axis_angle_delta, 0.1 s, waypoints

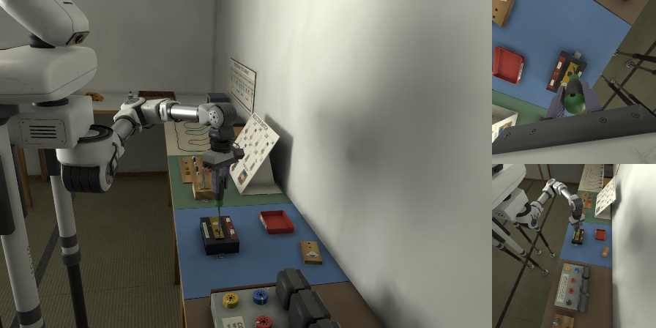R 588 108 227, 1 -1 -100, -72 -70 0, 31. Base. Camera 491 -907 709, 16 92 -37, 99 -14 7

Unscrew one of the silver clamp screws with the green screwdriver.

position: 0.0 0.0 0.0; rotation: 0.02 -0.02 -1.00 28.5; gripper: 2.2
base: 0.0 0.0 0.0
